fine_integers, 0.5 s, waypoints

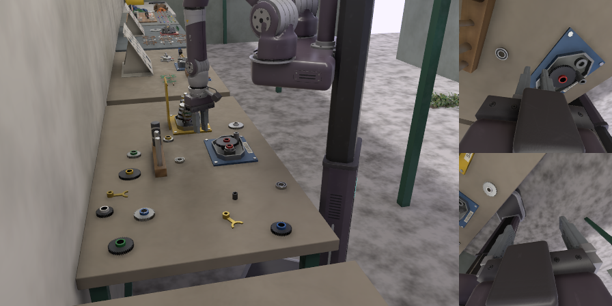R 240 -433 311, 0 0 -100, 0 -100 0, 94. L 342 74 101, -1 1 -100, -56 -83 0, 23. Base. Camera -217 1331 648, 31 -85 -43, -94 -33 -1
23976,-43325,31082,-31374,-11,-39,9400,34222,7385,10094,-29994,9283,201,2254,0,0,0

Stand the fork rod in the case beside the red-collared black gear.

23974,-43336,31080,-31380,-12,-24,9400,47453,16122,11586,-29263,11506,144,2254,-7,9,1
